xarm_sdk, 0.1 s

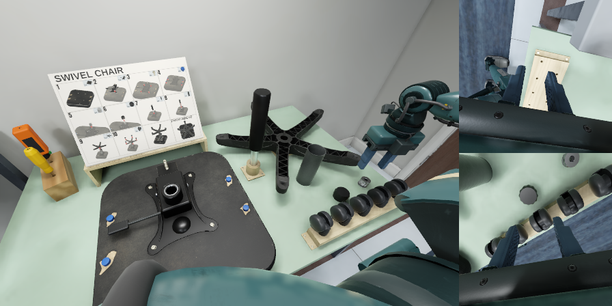R 296 -556 188, -1 1 -100, -37 -93 -1, 50. L 197 473 160, 0 0 -100, 100 0 0, 30. Base. Head -22 44. Camera 105 -31 592, 67 -28 -69, -38 -92 0
right.set_servo_cartesian([295.7, -556.4, 187.8, -179.7, 0.5, -21.4])
right.set_gripper_position(385)
left.set_servo_cartesian([197.4, 472.8, 160.2, 179.9, 0.0, 90.0])
left.set_gripper_position(230)
base.move(0.0, 0.0, 0.0)
head.move(-22.4, 43.7)

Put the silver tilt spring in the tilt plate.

right.set_servo_cartesian([307.1, -605.4, 165.1, -180.0, -0.1, -29.5])
base.move(-0.2, 0.1, 0.0)
head.move(-22.3, 43.8)
